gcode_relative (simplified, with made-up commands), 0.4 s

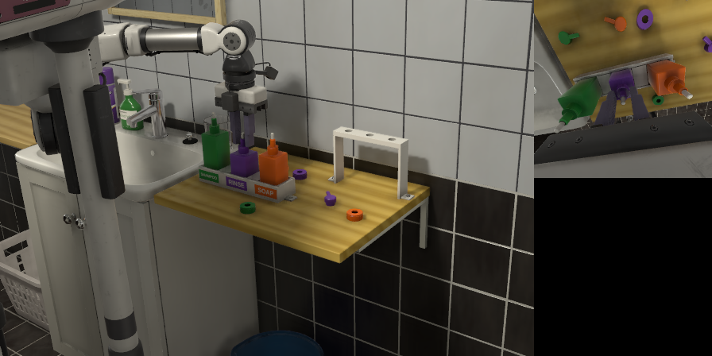R 626 -138 831, 0 1 -100, -23 -97 -1, 25. Base. Camera -685 -855 1363, 82 42 -39, 43 -90 -5

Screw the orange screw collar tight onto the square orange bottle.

G91 G1 X-0.1 Y0.0 Z8.9 A0.0 B0.0 C0.5 S46.3
